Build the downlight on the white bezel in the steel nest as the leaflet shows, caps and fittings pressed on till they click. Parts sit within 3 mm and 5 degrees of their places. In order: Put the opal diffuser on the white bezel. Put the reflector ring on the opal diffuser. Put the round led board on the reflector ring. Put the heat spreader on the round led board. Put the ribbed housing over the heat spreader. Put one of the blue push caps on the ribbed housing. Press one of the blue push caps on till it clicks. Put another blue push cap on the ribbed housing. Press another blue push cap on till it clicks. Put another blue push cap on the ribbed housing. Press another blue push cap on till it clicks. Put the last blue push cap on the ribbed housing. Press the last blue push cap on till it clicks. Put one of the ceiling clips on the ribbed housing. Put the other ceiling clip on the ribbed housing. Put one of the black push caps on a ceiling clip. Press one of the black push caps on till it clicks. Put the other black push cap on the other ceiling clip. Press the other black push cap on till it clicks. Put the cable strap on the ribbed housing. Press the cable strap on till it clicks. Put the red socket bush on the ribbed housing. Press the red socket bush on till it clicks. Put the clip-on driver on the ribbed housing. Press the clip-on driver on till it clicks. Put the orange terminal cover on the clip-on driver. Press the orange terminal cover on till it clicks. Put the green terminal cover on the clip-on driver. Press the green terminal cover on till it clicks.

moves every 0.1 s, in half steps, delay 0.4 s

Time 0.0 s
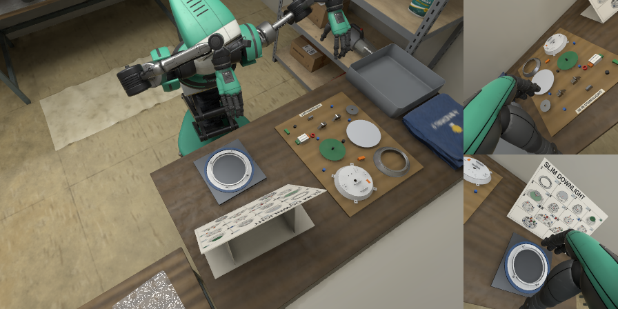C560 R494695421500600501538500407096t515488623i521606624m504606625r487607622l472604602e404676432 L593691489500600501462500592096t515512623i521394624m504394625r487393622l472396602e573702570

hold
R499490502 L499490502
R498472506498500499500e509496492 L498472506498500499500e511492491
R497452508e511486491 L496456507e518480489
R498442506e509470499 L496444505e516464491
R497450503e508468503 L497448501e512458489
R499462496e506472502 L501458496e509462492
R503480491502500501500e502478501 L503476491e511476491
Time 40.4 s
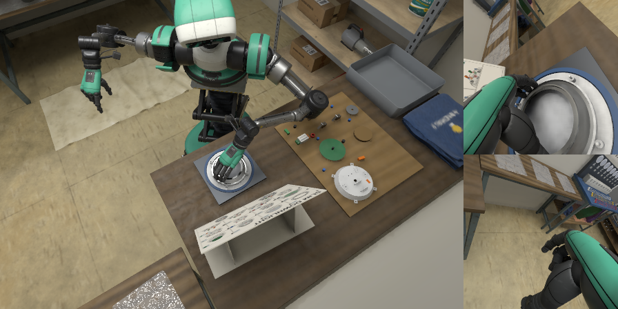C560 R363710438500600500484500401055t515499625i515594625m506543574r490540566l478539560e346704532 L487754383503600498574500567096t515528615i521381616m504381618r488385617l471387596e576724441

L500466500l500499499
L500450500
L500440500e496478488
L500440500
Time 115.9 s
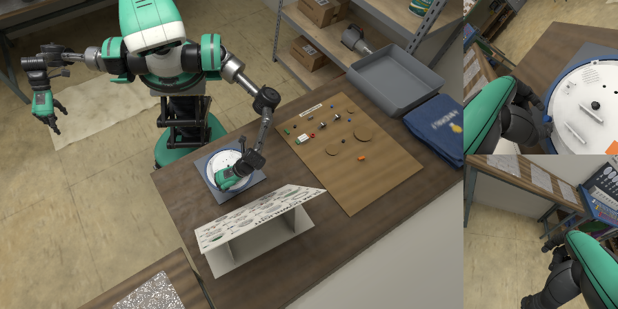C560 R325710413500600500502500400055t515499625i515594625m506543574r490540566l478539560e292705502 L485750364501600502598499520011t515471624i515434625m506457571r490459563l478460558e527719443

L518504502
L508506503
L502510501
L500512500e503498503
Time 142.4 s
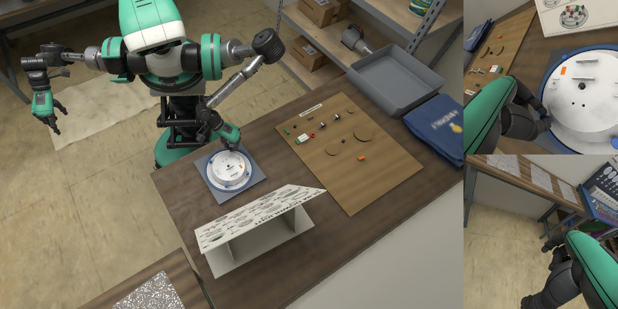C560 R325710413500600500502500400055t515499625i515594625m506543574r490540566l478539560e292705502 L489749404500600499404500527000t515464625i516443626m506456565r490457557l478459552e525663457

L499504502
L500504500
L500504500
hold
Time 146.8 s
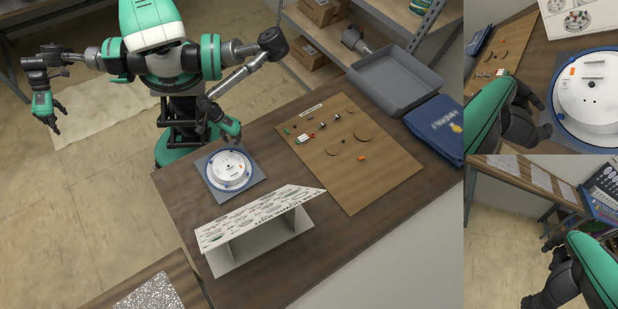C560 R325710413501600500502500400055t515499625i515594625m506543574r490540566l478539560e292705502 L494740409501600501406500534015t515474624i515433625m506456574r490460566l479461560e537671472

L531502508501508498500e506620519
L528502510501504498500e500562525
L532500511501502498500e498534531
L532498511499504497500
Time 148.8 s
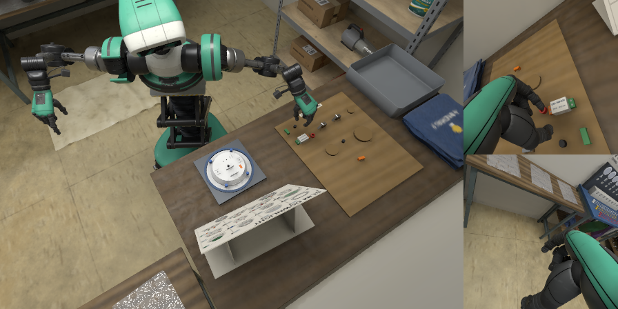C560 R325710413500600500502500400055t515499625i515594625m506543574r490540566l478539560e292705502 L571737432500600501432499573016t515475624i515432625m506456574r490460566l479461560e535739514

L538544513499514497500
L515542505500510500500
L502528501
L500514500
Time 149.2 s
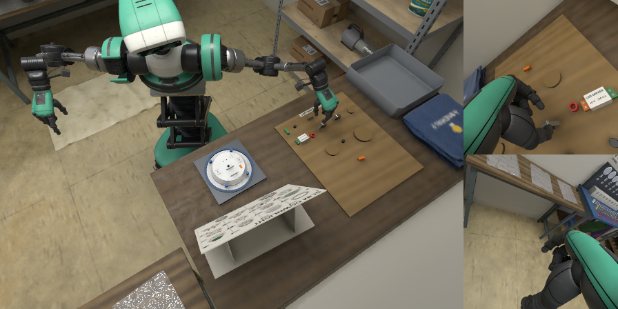C560 R325710413500600500502500400055t515499625i515594625m506543574r490540566l478539560e292705502 L590740437501600501442499582016t515475624i515432625m506456574r490460566l479461560e536738514

hold
hold
L498502499
L498508499
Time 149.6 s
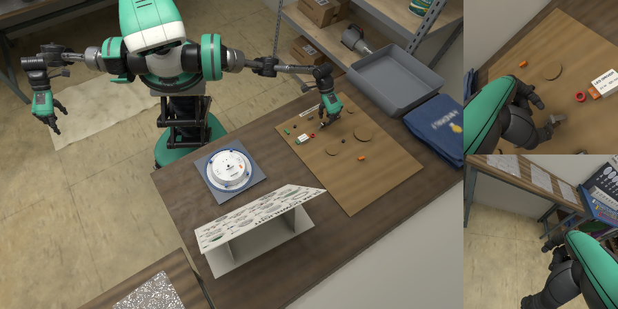C560 R325710413500600500502500400055t515499625i515594625m506543574r490540566l478539560e292705502 L593747439500600501448499585016t515475624i515432625m506456574r490460566l479461560e534740514

L500514500
L500518500
L500520500
L500516500
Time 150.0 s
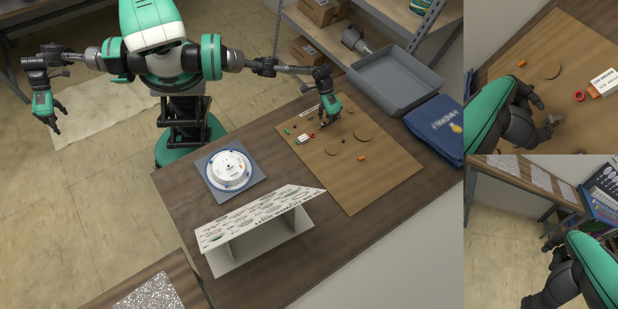C560 R325710413500600500502500400055t515499625i515594625m506543574r490540566l478539560e292705502 L593748439501600501447499585016t515475624i515432625m506456574r490460566l479461560e534741515

L500512500
hold
hold
hold
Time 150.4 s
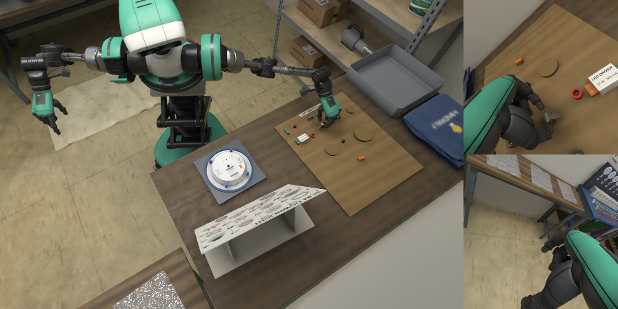C560 R325710413500600500502500400055t515499625i515594625m506543574r490540566l478539560e292705502 L593752439501600501447499585016t515475624i515432625m506456574r490460566l479461560e533742515

Lt500495500i500505500
hold
Li500505500
Lt500496500i500505500
Li500505500
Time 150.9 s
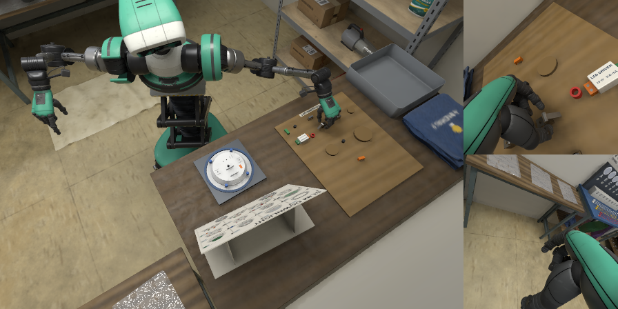C560 R325710413500600500502500400055t515499625i515594625m506543574r490540566l478539560e292705502 L593753439501600501447499585015t515474624i515433625m506456574r490460566l479461560e533742515

Lt500497500i500505500
Lt500499500i500502500
Lt500497499i501505498
Lt500493498i501507497m500500497r500500497l500500497
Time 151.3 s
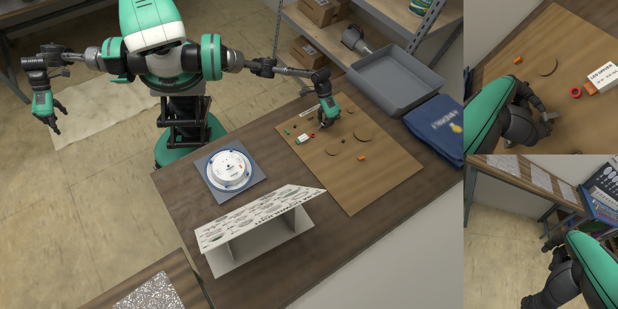C560 R325710413500600500502500400055t515499625i515594625m506543574r490540566l478539560e292705502 L593753439501600501447499585006t515469624i515439626m506456574r490460566l479461560e533742515

Ll501500497
Lt501492498i501506498m500500497r500500497
Lm500500497r500500497l501499498
Lm500500497l500500498
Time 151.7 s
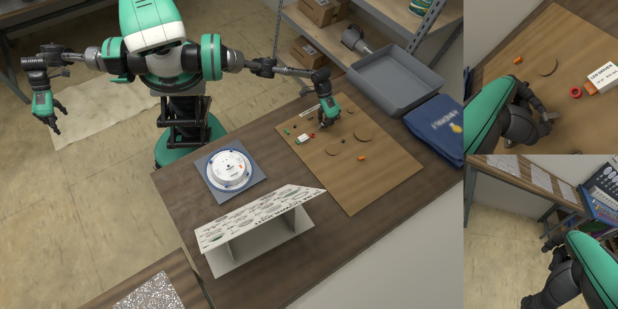C560 R325710413500600500502500400055t515499625i515594625m506543574r490540566l478539560e292705502 L593753439501600501447499585005t515469624i516441625m506456573r490460565l479461559e533742515

Lm500500497r500500497l500500498
Lm500500497r500499497l500500498
L500492500
L500478500m500500497l500499498
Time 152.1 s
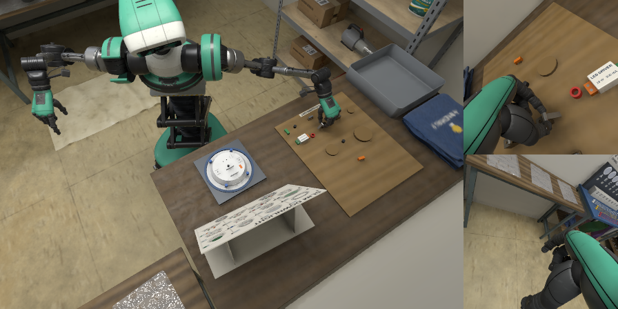C560 R325710413500600500502500400055t515499625i515594625m506543574r490540566l478539560e292705502 L593753439501600501447499585005t515468624i516441625m507456569r490460561l479460556e533742515

L494458498500502500500
L487442494r500499499
L468436483e518474491
L441442469
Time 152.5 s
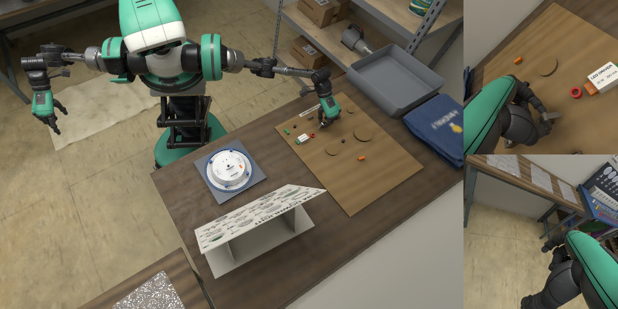C560 R325710413500600500502500400055t515499625i515594625m506543574r490540566l478539560e292705502 L593751439501600501447499585005t515468624i516441625m507456566r490459558l479460553e533742515

L417458457
L405476451
L399490449
L399496449502498501500
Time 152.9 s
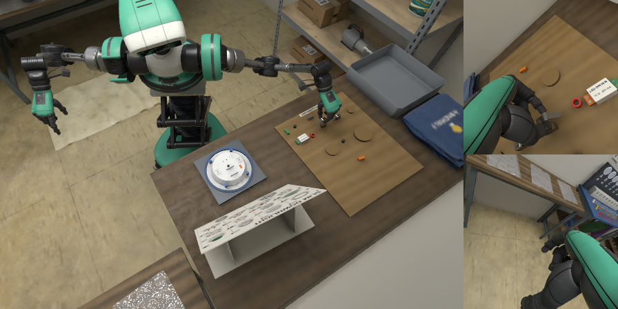C560 R325710413500600500502500400055t515499625i515594625m506543574r490540566l478539560e292705502 L587739435501600501448500585005t515468624i516441625m507456565r490458558l478459553e536738513

L399496449
L400494447e518476479
L402496447499500502500e520468477
L401496449e523462470
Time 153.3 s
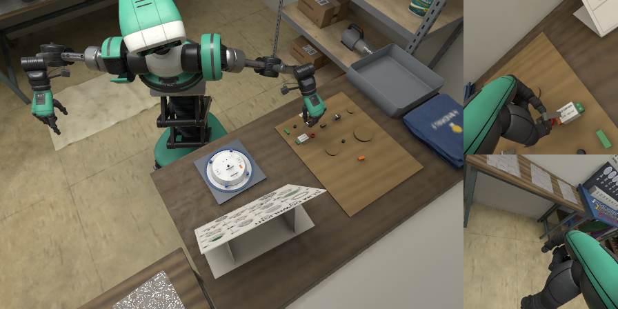C560 R325710413500600500502500400055t515499625i515594625m506543574r490540566l478539560e292705502 L567736425502600502447499585005t515468624i516441625m507456565r490458558l478459552e537737511

L401498449e526456462
L401496449e528446457
L401496449500498500500
L401496449
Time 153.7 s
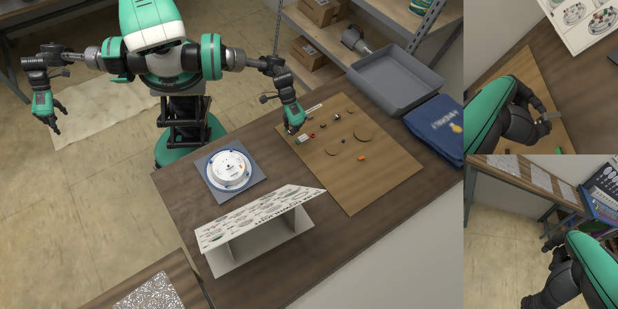C560 R325710413500600500502500400055t515499625i515594625m506543574r490540566l478539560e292704502 L546735414502600502447499585005t515468624i516441625m507456565r490458558l478459552e541731506

L401498449
L403496450499500502500
L403494450
L404494448499498502500e478380414
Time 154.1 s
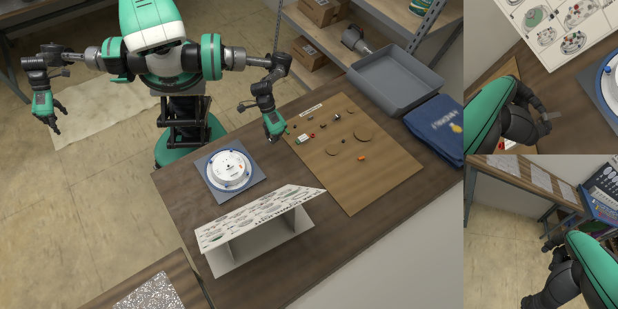C560 R325710413500600500502500400055t515499625i515594625m506543574r490540566l478539560e292705502 L526735403502600502446500584005t515468624i516441625m507456565r490458558l478459552e547716495

L404496448
L402496447
L402496446500500500500
L402498446500498500500
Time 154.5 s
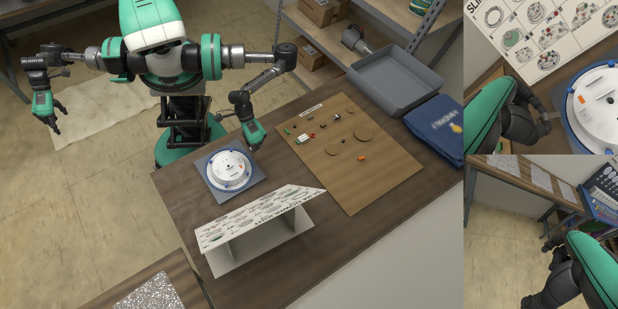C560 R325710413500600500502500400055t515499625i515594625m506543574r490540566l478539560e292705502 L505734392502600502446500584005t515468624i516441625m507456565r490458558l478459552e546692479

L409510450
L421526458
L446538471
L472542482
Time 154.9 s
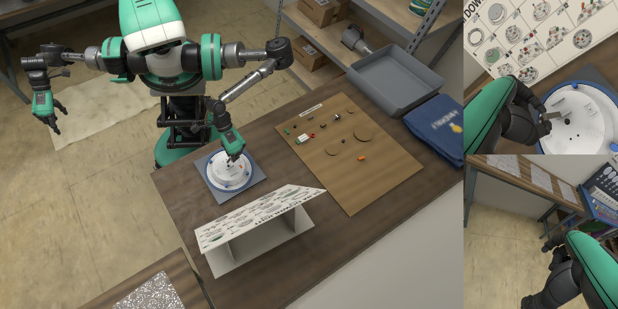C560 R325710413500600500502500400055t515499625i515594625m506543574r490540566l478539560e292705502 L485734381503600502445499584005t515468624i516441625m507456565r490458558l478459552e533673459

L492536493
L500522500
L502508501t502492498i501505499
L502502501
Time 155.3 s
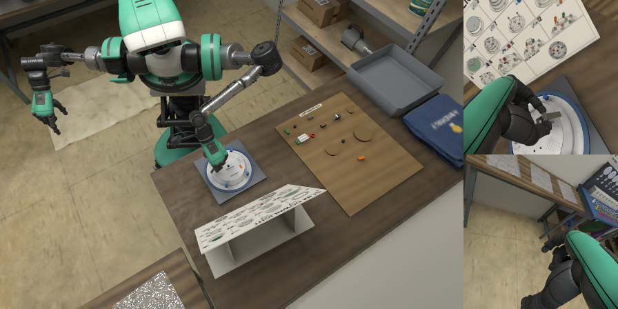C560 R325710413500600500502500400055t515499625i515594625m506543574r490540566l478539560e292705502 L472741375502600502445499584005t515468624i516441625m507456565r490458558l478459552e523670448

hold
hold
Lt501494498i501508498
L498500499502502494500e494504492
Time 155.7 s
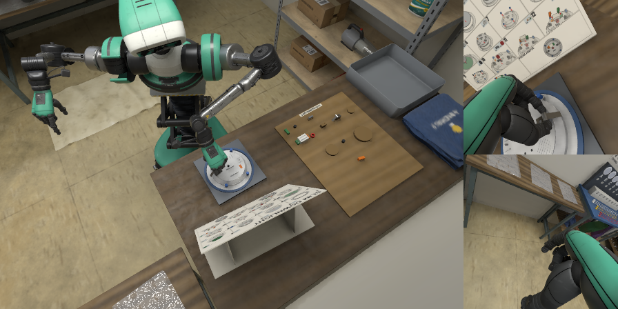C560 R325710413500600500502500400055t515499625i515594625m506543574r490540566l478539560e292705502 L472744375502600502445500584004t516467624i516440626m507456565r490458558l478459552e522671447

L496504499505504487500
L494508498505504485500
L496506499e493504489
L500506500e504516493
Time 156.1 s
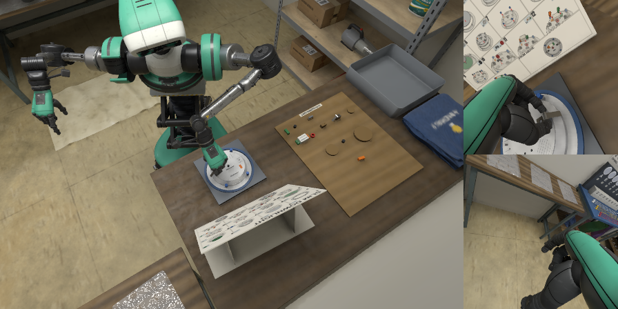C560 R325710413500600500502500400055t515499625i515594625m506543574r490540566l478539560e292705502 L472744375503600502446500584004t516467624i516440626m507456565r490458558l478459552e522671447

Le510518497
L502504501
L499504502
L499506502
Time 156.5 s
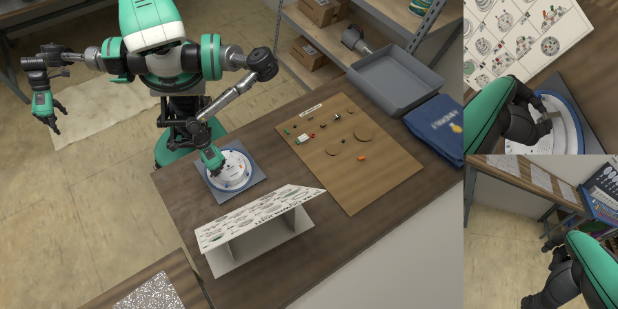C560 R325710413500600500502500400055t515499625i515594625m506543574r490540566l478539560e292705502 L472746375510599504447501585004t516467624i516441626m507456565r490458558l478459552e520672444

L500506500
L500504500
L500504500
hold
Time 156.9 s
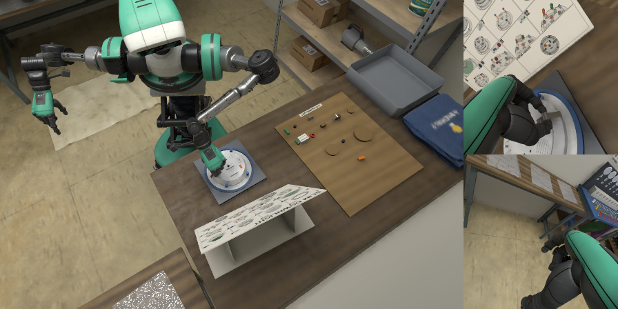C560 R325710413500600500502500400055t515499625i515594625m506543574r490540566l478539560e292705502 L472747375510599504447501585004t516467624i516441626m507456565r490458558l478459552e521674443

L500502500
hold
hold
hold
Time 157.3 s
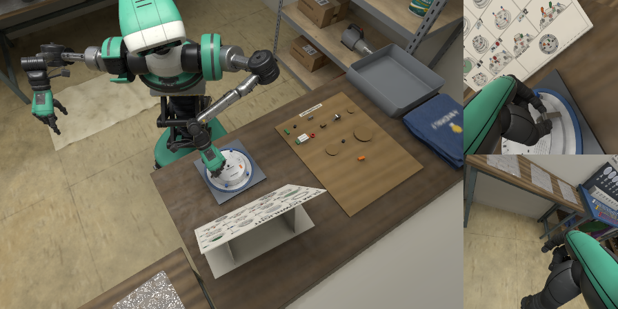C560 R325710413500600500502500400055t515499625i515594625m506543574r490540566l478539560e292705502 L472748375510599504447502585004t516467624i516441626m507456565r490458558l478459552e521674443

L500500500t500495499i501505499
Lt500498500i500502500
Lt500501500i500499500
L500500500t500501500i500498500
Lt500502500i500498500
Lt500502500i499497500
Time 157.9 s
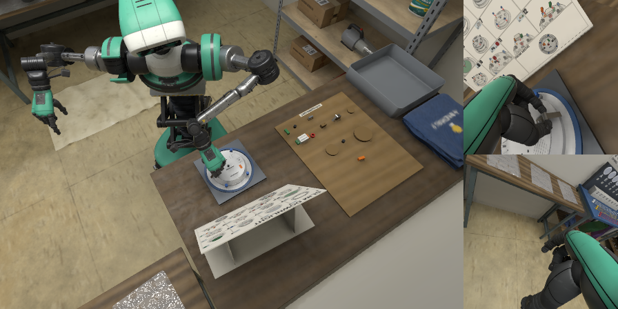C560 R325710413500600500502500400055t515499625i515594625m506543574r490540566l478539560e292705502 L472748375510599504447502585005t516468624i516441626m507456565r490458558l478459552e521674443

Lt500505500i499492500m500500501r500500501l500500501
Li499491499m500499504r500501504l500501504
Lt499502500i499494499m500500504l500501503
Li499499500l500500503
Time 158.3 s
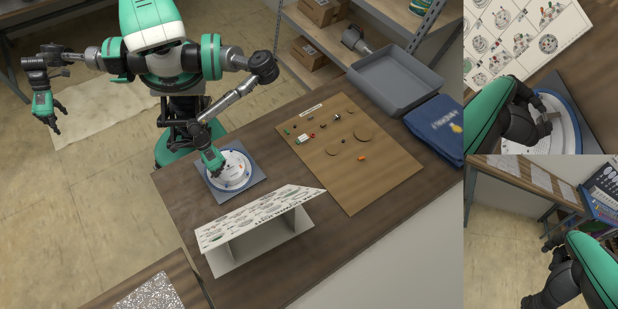C560 R325710413500600500502500400055t515499625i515594625m506543574r490540566l478539560e292705502 L472748375510599504447502585007t516470624i516439626m507456565r490458558l478459552e521674443

L500496500i500501500m500500502r500500502l500500503
L502484501m500500502r500500502l500500502
L505468504l500500502
L521458513i500501500m500500502r500500502l501500501
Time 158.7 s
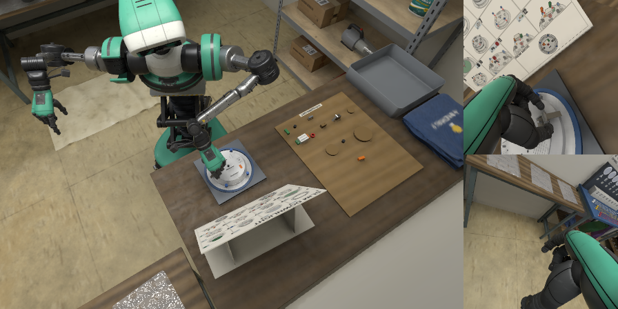C560 R325710413500600500502500400055t515499625i515594625m506543574r490540566l478539560e292705502 L472748375510599504447502585015t516474624i515431625m507456568r490459561l478460556e521674443

L540456524t500501500i500499500m499500502
L569466538r500500502
L591478550m500500502l500501501e577536583
L599492557499502502500m500500502r500501501
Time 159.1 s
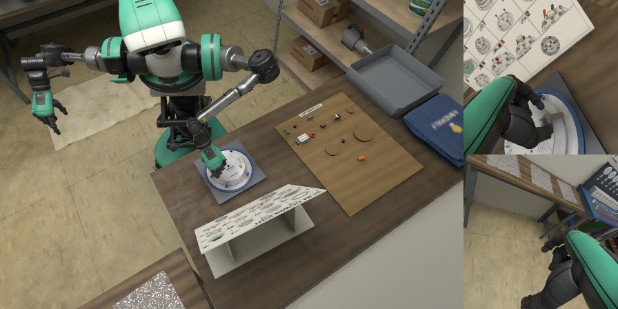C560 R325710413500600500502500400055t515499625i515594625m506543574r490540566l478539560e292705502 L473744375510599504447502585015t515473624i515432625m507456570r490459563l478460558e522673446

L601498558i500501500r500501501
L600498555501502503500
L598498554m500500501
L600500555499500502500
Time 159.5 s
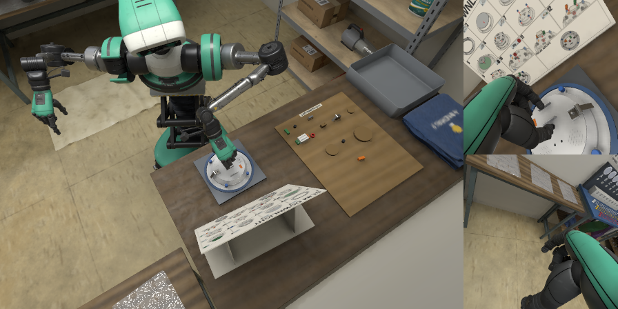C560 R325710413500600500502500400055t515499625i515594625m506543574r490540566l478539560e292705502 L488738383509599504447502585016t515474624i515431625m506456573r490459565l479461559e537679462

L600500555
L601498556500500500500e496624585
L602498554500500500500e482608576
L604498555500500500500e475592574
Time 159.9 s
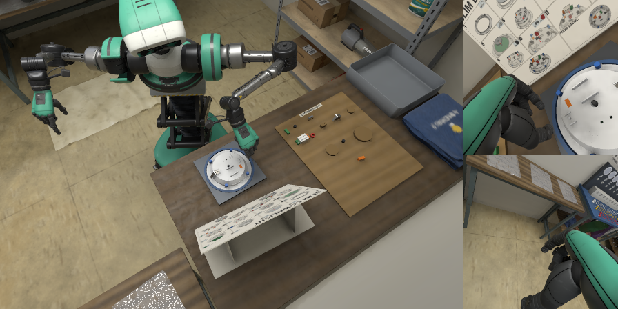C560 R325710413500600500502500400055t515499625i515594625m506543574r490540566l478539560e292705502 L509737395508600504448501585015t515474624i515432625m506456574r490460566l478461560e547700484

L604496555
L606498555500500500500
L604500555
L604498555500500500500
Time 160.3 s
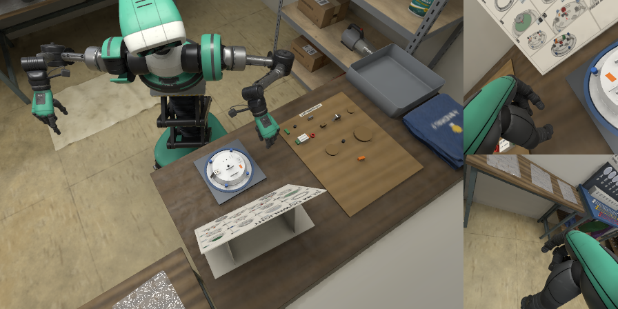C560 R325710413500600500502500400055t515499625i515594625m506543574r490540566l478539560e292705502 L530737406506600503448501585015t515474624i515432625m506456574r490460566l478461560e545723501

L604498555500500500500e479524531
L604498555
L603498556500500500500
L602498554
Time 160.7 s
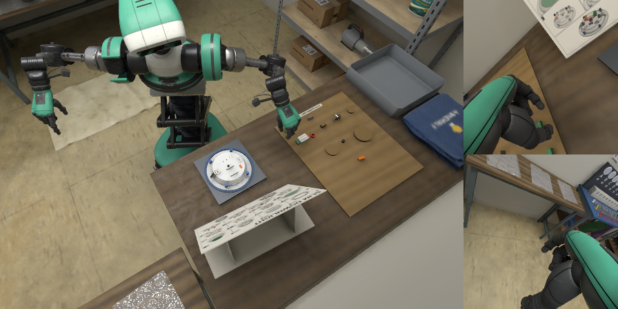C560 R325710413500600500502500400055t515499625i515594625m506543574r490540566l478539560e292705502 L551737418505600502448501585015t515474624i515432625m506456574r490460566l478461560e539735510

L602498554499500502500
L604498555
L603498556
L603500556500500500500
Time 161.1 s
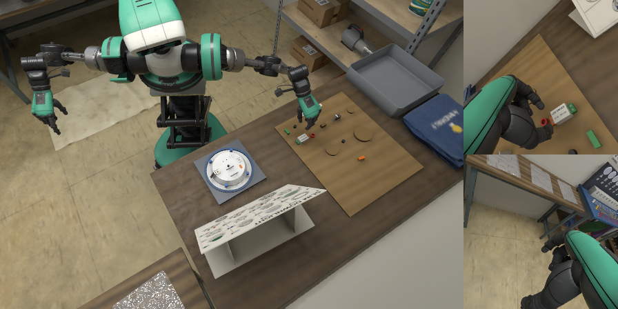C560 R325710413500600500502500400055t515499625i515594625m506543574r490540566l478539560e292705502 L573737429504600502448500586015t515474624i515432625m506456574r490460566l478461560e536738514

L600506553e514476496
L588522545
L570536537500500500500
L541544522
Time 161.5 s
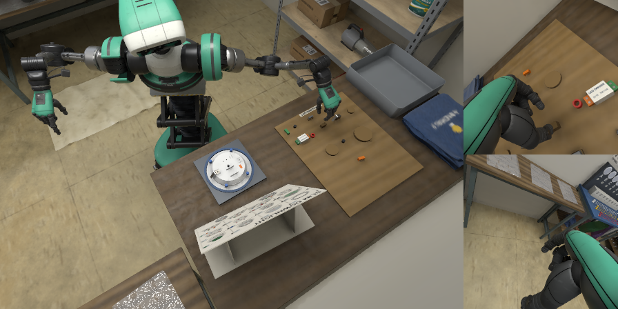C560 R325710413500600500502500400055t515499625i515594625m506543574r490540566l478539560e292705502 L594736441502600502449500586015t515474624i515432625m506456574r490460566l478461560e537736512

L518544510
L504532501
L501514498
hold
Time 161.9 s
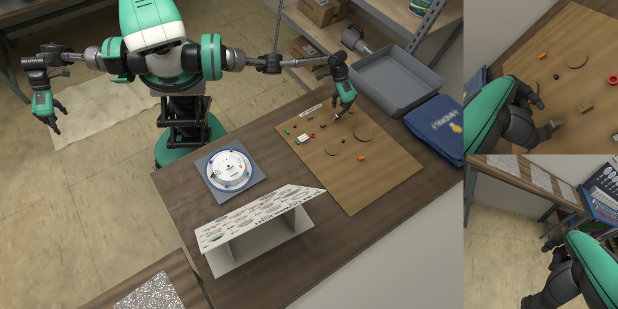C560 R325710413500600500502500400055t515499625i515594625m506543574r490540566l478539560e292705502 L610742450501600501449499586015t515474624i515432625m506456574r490460566l478461560e539734512

L500502500
hold
hold
L498506499
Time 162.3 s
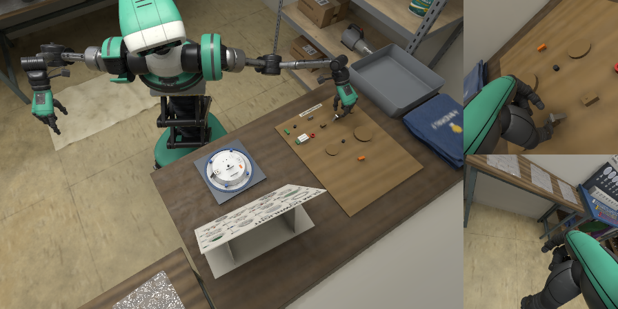C560 R325710413500600500502500400055t515499625i515594625m506543574r490540566l478539560e292705502 L611747450501600501449499586015t515474624i515432625m506456574r490460566l478461560e538735512

L499514497
L499520497499500502500
L499520497
L498516499
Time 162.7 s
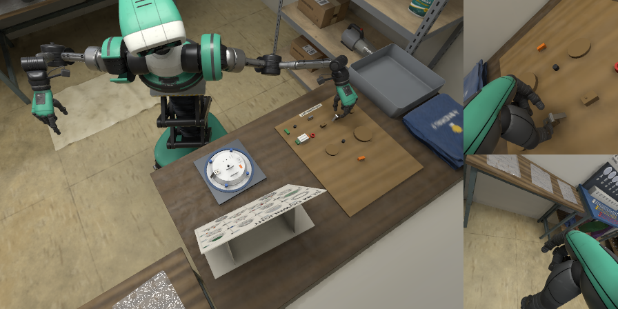C560 R325710413500600500502500400055t515499625i515594625m506543574r490540566l478539560e292705502 L611748450501600501449499586015t515474624i515432625m506456574r490460566l478461560e538736513

L500510500
L500506500
hold
hold
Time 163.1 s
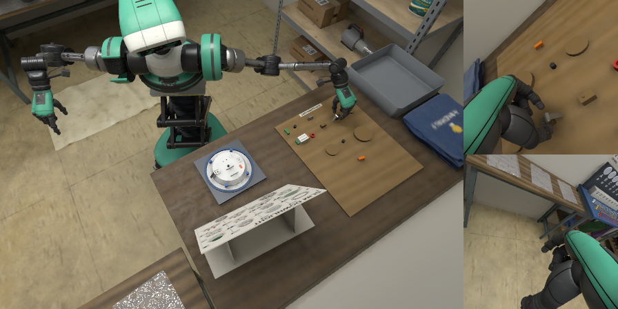C560 R325710413500600500502500400055t515499625i515594625m506543574r490540566l478539560e292705502 L611752450500600501449499586015t515474624i515432625m506456574r490460566l478461560e537737513

Lt500498500i500502500
Lt500496500i500504500
Lt500496500
Lt500496500i500504500
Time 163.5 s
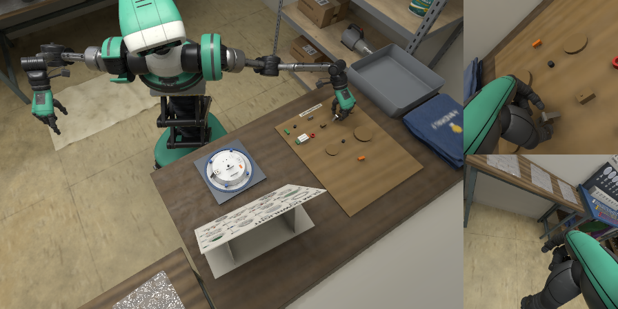C560 R325710413500600500502500400055t515499625i515594625m506543574r490540566l478539560e292705502 L611753450500600501449499586015t515474624i516432625m506456574r490460566l478461560e536737513

Lt500496500i500504500
Li500504500
Lt500496500i500505500
Lt500496500i500505500
Lt500499499i500502499
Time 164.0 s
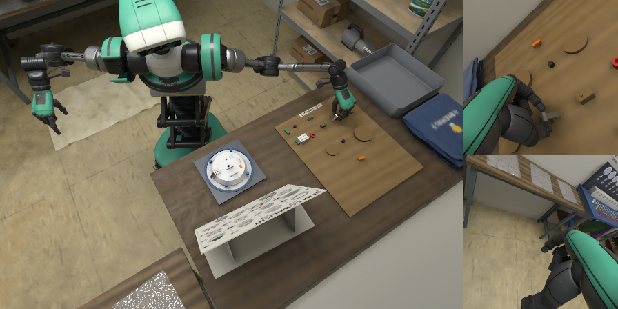C560 R325710413500600500502500400055t515499625i515594625m506543574r490540566l478539560e292705502 L611753450500600501449499586008t515469624i516437625m506456574r490460566l478461560e536737513

Lt500495498i501506498m500500498r500499498l501499498
Lt500493498m500500497r500500497
Li501506498l501500497
Lt501493498m500500497r500500497l500500498
